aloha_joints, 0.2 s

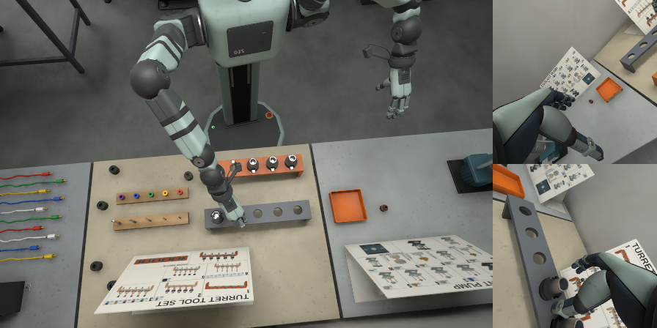R joints 120 18 24 88 12 -1 -34, 618 -160 155, 0 0 -100, 94 33 0, 66, tips 13 0 104, 20 78 105, 5 78 105, -8 34 55. L joints 156 -14 -59 124 -56 -11 -15, 429 346 354, 0 0 -100, -100 0 0, 81, tips 13 10 103, 18 -89 104, 3 -89 105, -11 -90 102. Torso joints 759. Base. Camera 785 -162 1087, -33 7 -94, 23 97 0
[2.718, -0.252, -1.031, 2.163, -0.979, -0.192, -0.265, 1.00, 0.013, 0.010, 0.103, 0.018, -0.089, 0.104, 0.003, -0.089, 0.105, -0.011, -0.090, 0.102, 2.098, 0.311, 0.422, 1.531, 0.205, -0.014, -0.601, 0.81, 0.013, 0.000, 0.104, 0.020, 0.078, 0.105, 0.005, 0.078, 0.105, -0.008, 0.034, 0.055, 0.759, 0.000, 0.000, 0.000]

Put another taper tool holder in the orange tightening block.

[2.716, -0.252, -1.030, 2.160, -0.978, -0.192, -0.262, 1.00, 0.013, 0.010, 0.103, 0.018, -0.089, 0.104, 0.003, -0.089, 0.105, -0.011, -0.090, 0.102, 2.067, 0.306, 0.420, 1.518, 0.193, 0.003, -0.603, 0.80, 0.013, 0.001, 0.104, 0.020, 0.077, 0.105, 0.005, 0.077, 0.105, -0.008, 0.034, 0.055, 0.759, 0.000, 0.000, 0.000]
